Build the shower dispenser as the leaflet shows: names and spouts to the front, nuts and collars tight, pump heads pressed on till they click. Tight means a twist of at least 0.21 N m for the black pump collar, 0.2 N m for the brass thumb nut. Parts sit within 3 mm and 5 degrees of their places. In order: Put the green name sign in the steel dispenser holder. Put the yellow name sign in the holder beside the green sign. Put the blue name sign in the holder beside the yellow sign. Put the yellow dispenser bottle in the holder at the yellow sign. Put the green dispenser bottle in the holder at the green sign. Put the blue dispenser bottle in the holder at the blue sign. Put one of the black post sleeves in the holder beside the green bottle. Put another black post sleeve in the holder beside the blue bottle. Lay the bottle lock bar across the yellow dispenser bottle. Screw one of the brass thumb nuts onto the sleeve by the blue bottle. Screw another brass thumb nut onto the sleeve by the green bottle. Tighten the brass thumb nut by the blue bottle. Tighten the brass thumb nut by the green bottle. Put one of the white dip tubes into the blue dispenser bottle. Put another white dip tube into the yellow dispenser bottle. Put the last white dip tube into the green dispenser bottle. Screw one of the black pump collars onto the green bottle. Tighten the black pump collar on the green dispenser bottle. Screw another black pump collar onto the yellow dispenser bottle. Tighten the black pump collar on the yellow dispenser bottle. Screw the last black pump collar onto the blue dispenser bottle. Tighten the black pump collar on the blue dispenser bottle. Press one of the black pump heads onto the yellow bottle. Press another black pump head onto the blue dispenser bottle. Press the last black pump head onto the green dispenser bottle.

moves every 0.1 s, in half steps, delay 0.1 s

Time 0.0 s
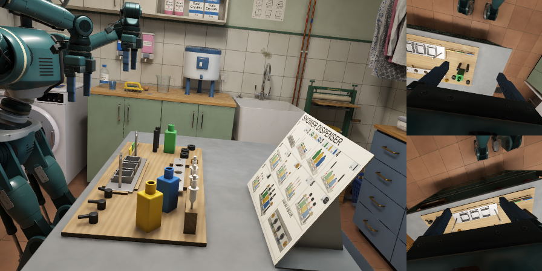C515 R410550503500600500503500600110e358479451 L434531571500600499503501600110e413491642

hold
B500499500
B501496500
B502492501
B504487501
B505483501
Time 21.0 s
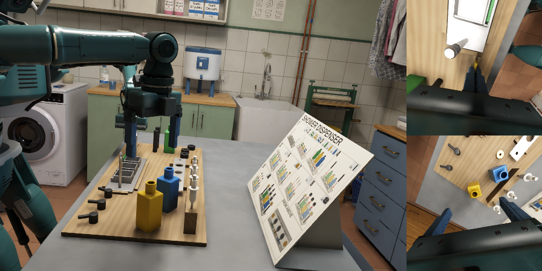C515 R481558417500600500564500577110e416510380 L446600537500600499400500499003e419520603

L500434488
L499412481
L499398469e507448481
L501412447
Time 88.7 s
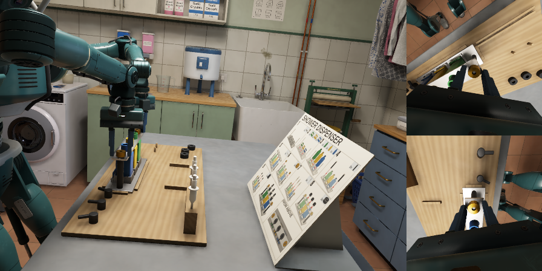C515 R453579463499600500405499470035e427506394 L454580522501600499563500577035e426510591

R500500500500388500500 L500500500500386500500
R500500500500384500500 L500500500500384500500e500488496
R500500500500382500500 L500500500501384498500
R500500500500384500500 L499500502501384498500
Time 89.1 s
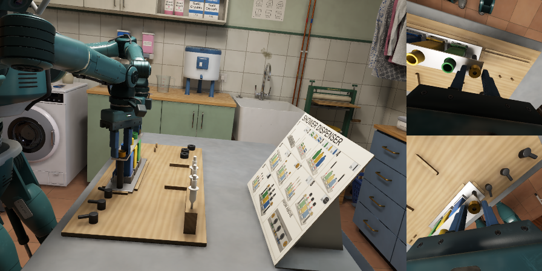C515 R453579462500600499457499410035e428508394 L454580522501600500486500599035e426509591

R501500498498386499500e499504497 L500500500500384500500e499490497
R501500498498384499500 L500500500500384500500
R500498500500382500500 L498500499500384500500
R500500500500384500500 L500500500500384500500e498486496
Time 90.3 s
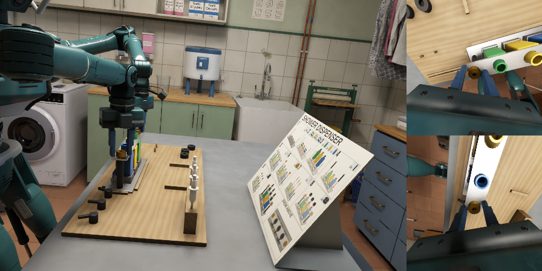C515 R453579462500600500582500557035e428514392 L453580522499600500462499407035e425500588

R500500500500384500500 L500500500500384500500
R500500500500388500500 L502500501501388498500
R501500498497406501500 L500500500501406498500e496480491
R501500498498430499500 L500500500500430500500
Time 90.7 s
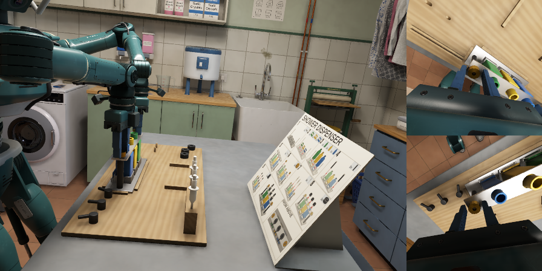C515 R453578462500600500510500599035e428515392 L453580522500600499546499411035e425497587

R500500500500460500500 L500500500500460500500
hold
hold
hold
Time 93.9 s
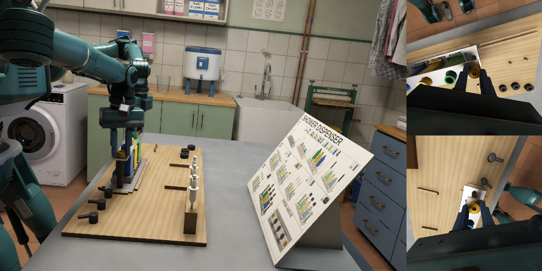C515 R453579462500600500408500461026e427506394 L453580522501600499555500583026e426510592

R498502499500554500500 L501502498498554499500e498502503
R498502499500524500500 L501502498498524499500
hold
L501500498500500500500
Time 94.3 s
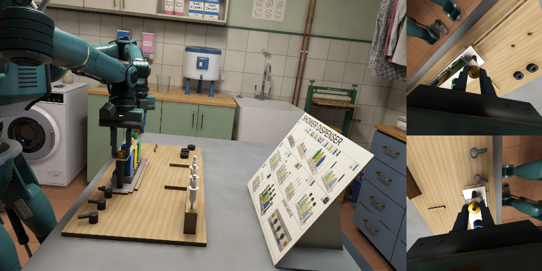C515 R453579462500600500400500494026e427506394 L453580522501600499580500560025e426511592

hold
hold
R498502499500500500510 L501500498500500500510
hold
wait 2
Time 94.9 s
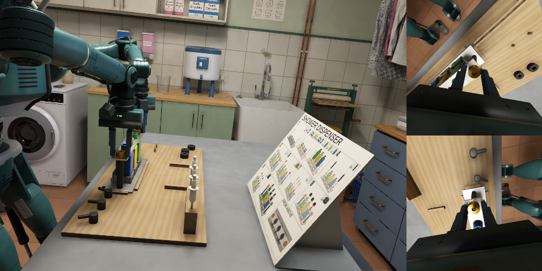C515 R453579462500600500400500494035e427506394 L453580522501600499580500560036e426511592

R502498501500484500500 L500502500500484500500
R502498501500460500500 L500500500500458500500
R500500500499430502500 L500500500500430500500
R500502500499404502500e502504501 L500500500500404500500e499488497
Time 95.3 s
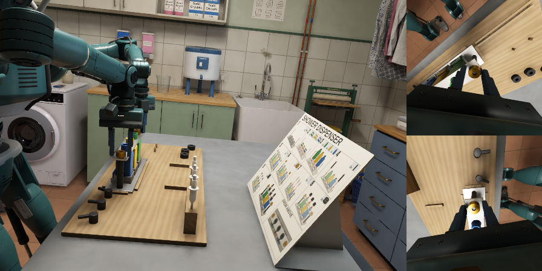C515 R453579462500600500402500480036e427506394 L453580522501600499570500571035e426511592

R500500500500390500500 L500500500500390500500
R500498500500384500500 L500500500500386500500
R500500500500382500500 L499500502500384500500e500490496
R500500500500384500500 L501500503500384500500
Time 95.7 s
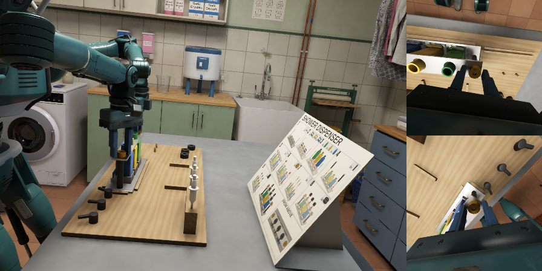C515 R453579462499600499445499416036e428508394 L453580522501600500500500600035e426509591

R500500500500386500500 L500500500500384500500
R501500498500382500500 L501500498500382500500e501486491
R501500498500384500500e499506497 L500500500500384500500
R500500500500384500500 L500500500502382501500
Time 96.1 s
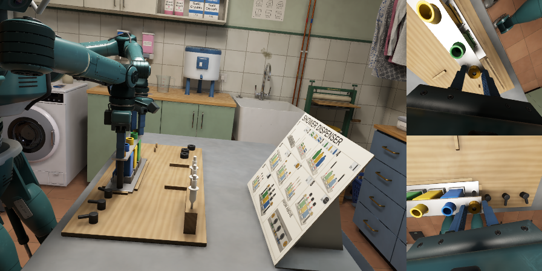C515 R453579462500600499529499404036e428510393 L453580522501600500423500564035e426507590

R499500502500384500500 L500500500500384500500
R500500500500384500500e499504497 L500500500500384500500
R500500500500384500500 L498500499500384500500
R500500500500384500500 L498500499500384500500
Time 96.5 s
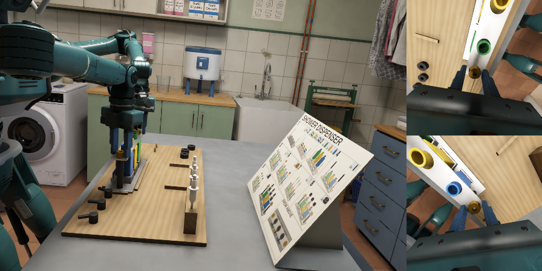C515 R453579462500600499592500461036e428512392 L453580522499600500402499482035e426505589

R500500500500382500500 L500500500500384500500e497482494
R500500500500384500500 L500500500500384500500
R500500500500384500500e500502500 L500500500501384498500
R501500498498384499500 L500500500501384498500
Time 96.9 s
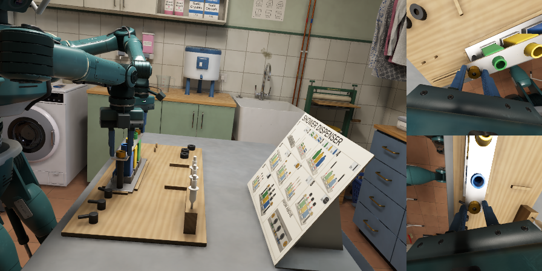C515 R453579462500600500589500546036e428514392 L453580522499600499451499413035e426501588

R501500498498382499500 L500500500500382500500
R500500500499382502500 L500500500500382500500
R500500500499396502500 L500500500500396500500e496480491
R502500501500418500500 L500498500500418500500
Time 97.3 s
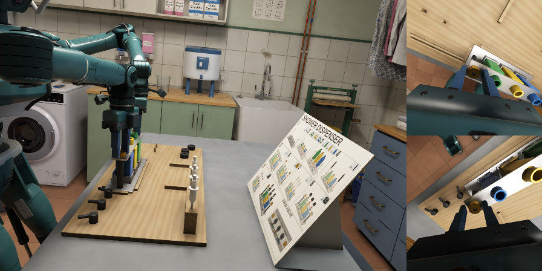C515 R453579462500600500521500598036e428515392 L453580522500600499536499407035e425499587

R500500500500446500500 L500500500500446500500
R500500500500476500500 L500500500500476500500
hold
hold
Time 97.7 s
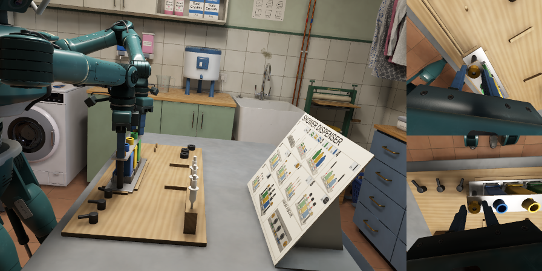C515 R453579462500600500479500598036e428516392 L453580522500600499571499430035e425496586

R500500500500500500464 L502500501500500500464
hold
L500500500
hold
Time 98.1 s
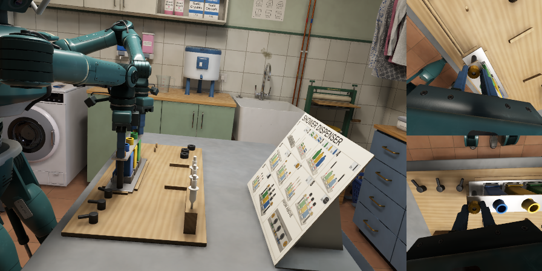C515 R453579462500600500478500598027e428516392 L453580522500600499572499430027e424496586

R501500498498506499500 L501500498501504498500
R501500498500528500500e501490505 L501500498500528500500
R501500498500554500500 L501500498500556500500
R500500500500584500500 L501500498500584500500
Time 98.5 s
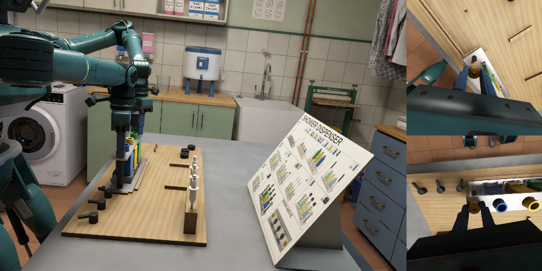C515 R453579462500600500487500599026e428515392 L453580522500600499566499424026e425496586

R500500500500606500500 L501500498500606500500
R500500500500612500500 L500500500499614502500
R500500500500616500500e499490502 L500500500499616502500e501514505
R500500500501618498500 L500500500500616500500
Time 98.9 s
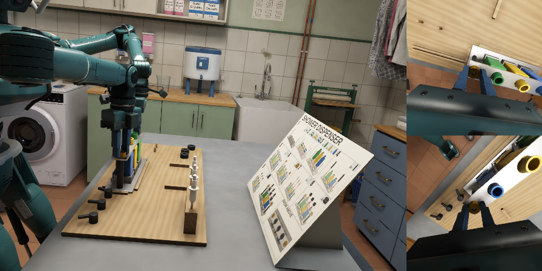C515 R453579462500600500556500583026e428515392 L453580522500600499498499400026e425500588

R500500500501618498500 L500500500500616500500
R500502500501616498500e498492499 L500500500500616500500
R500502500501616498500 L500500500499616502500
R500502500501616498500 L500500500499618502500e502512504
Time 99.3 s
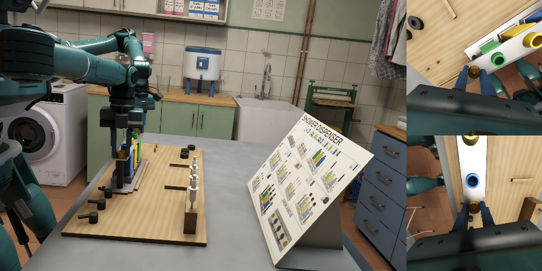C515 R453579462500600499600500510026e428513392 L453580522500600500422500437026e426503589

R500502500501616498500 L500500500500616500500
R500502500501616498500e499490502 L500500500500616500500e501508503
R500502500500618500500 L500500500499618502500
R500502500500616500500 L502500501499616502500
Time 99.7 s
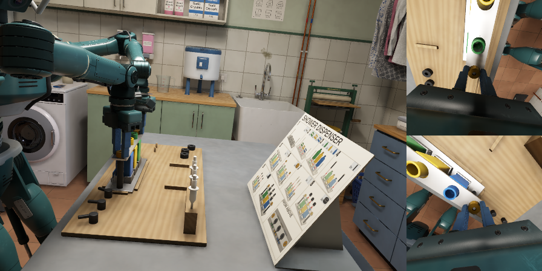C515 R453579462500600500571500430026e428511393 L453580522500600501402500520026e426506590

R500502500500616500500e499490502 L502500501500616500500e500508504
R500502500500618500500 L502500501500618500500
R500502500500616500500 L502502501500616500500
R500502500500616500500e499490502 L503502499500616500500e501508503
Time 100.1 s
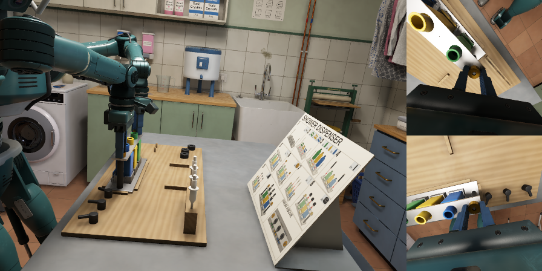C515 R453579462500600499492499400026e428509393 L453580522501600500452500588026e426508591

R500502500500616500500 L503502499500616500500
R500502500501618498500 L503502499500618500500
R500502500501614498500e497488501 L501502498500614500500e500508504
R499502502502594501500 L501502498499594502500
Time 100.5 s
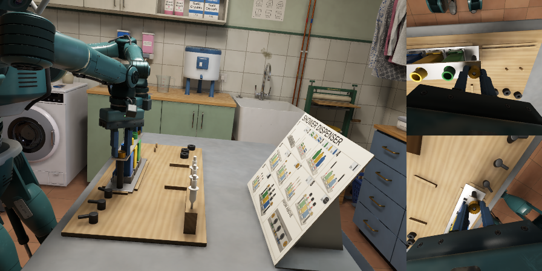C515 R453579462500600499418499443026e428508394 L453580522501600500538500593026e426511591

R499502502502570501500 L501500498499570502500
R499502502502538501500 L501500498498538499500
L501500498498514499500
R500502500500502500500
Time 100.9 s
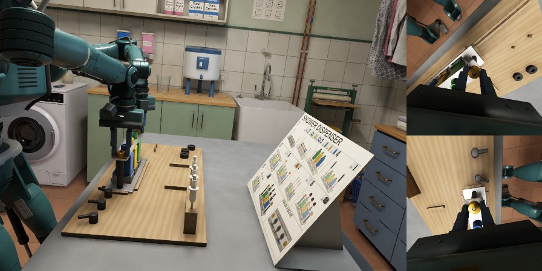C515 R453579462500600500400500493026e427506394 L453580522501600499579500561026e426512592

hold
hold
R500502500500498500510 L501500498500500500510
hold
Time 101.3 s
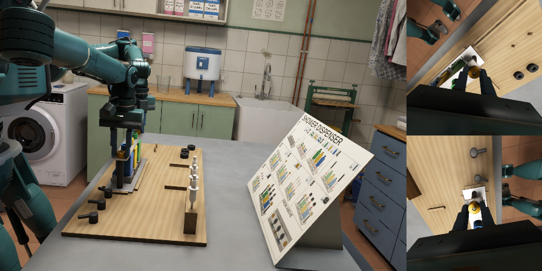C515 R453579462500600500400500494026e427506394 L453580522501600499580500560026e426512592

hold
R499500502500500500500
R499500502500496500500 L500502500500494500500
R500500500500470500500 L500502500500468500500
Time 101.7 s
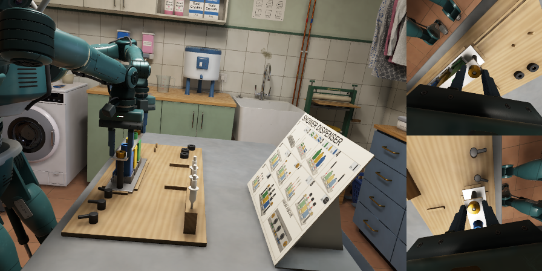C515 R453579462499600500400499493036e427506394 L453580522501600499580500560036e426512592

R501500498500438500500 L500500500500440500500e499490497
R501500498500412500500 L500500500500412500500
R500498500500394500500 L500500500500392500500
R500498500500384500500e500502500 L499500502500382500500
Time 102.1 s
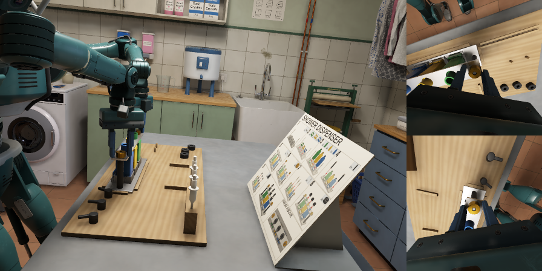C515 R453579462499600500417499445036e427508394 L453580522501600500539500592036e426510591

R500500500500382500500 L499500502500382500500e498488499
R500500500498380499500 L500500500500382500500
R501500498498382499500 L500500500500382500500
R501500498500384500500 L500500500500384500500e500484493
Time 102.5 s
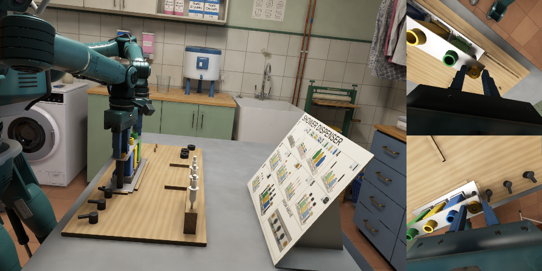C515 R453579462500600499490499401036e428509394 L453580522501600500454500589036e426509591

R500500500500382500500 L500500500500382500500
R500500500500380500500 L500498500500382500500
R500500500500382500500 L500500500500382500500
R500500500498384499500e500502500 L500500500500382500500
